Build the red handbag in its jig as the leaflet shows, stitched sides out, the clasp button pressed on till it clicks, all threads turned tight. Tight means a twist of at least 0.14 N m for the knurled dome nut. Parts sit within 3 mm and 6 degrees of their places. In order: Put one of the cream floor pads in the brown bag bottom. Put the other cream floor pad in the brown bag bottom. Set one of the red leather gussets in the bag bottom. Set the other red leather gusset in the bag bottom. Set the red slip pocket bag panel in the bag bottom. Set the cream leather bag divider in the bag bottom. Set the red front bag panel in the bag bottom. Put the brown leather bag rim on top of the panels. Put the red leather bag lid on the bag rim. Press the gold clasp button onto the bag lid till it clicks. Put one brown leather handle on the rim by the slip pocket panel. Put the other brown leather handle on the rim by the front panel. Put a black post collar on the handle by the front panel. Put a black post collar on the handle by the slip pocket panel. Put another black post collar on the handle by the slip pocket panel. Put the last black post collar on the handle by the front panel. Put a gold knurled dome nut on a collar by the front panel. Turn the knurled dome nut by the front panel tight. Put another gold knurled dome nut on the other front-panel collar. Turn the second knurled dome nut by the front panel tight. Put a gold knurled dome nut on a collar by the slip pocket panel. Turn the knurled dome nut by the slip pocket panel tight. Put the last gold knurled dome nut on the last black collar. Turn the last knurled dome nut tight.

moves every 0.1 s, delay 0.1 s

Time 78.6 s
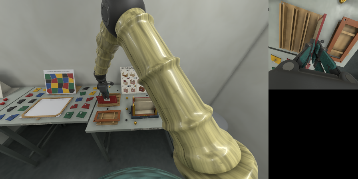C536 R436630404501600504506504400005e492494330

R501457499
R505451497
R511449495e521474483
R523453491499500500500
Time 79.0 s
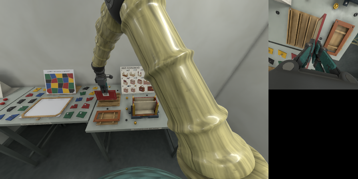C536 R437610403501600505506505400005e500482322

R535461488
R543470484
R547477482
R549480481498500499500e538477482
